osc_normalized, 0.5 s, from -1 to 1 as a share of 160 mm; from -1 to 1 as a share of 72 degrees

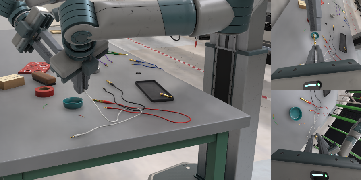R 715 139 143, -27 77 -58, -42 45 79, 20. L 702 214 104, -29 -63 -72, -90 -6 42, 7. Base. Camera 1084 1016 387, -54 -78 -32, -83 56 1

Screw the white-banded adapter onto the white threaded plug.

[-0.156, -0.461, -0.004, 0.022, -0.387, 0.313, 0.69, 0.185, 0.052, -0.109, 0.309, 0.152, 0.404, 1.00, 0.000, 0.000, 0.000]
